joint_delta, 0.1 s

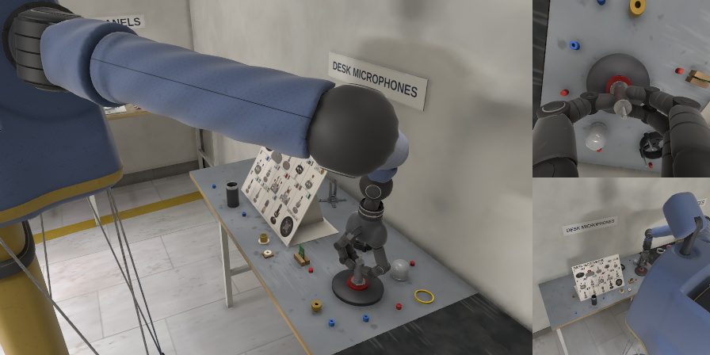R joints 78 67 -105 101 -64 -5 26, 637 -503 69, -2 9 -100, -12 99 9, 13, tips 0 -20 158, 15 14 160, -15 17 160. Torso joints 865. Base. Camera -54 -1106 797, 50 74 -45, 82 -57 -3

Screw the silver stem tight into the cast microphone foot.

R474511530513508471740487t500507496i500492496m500492496 B500500500
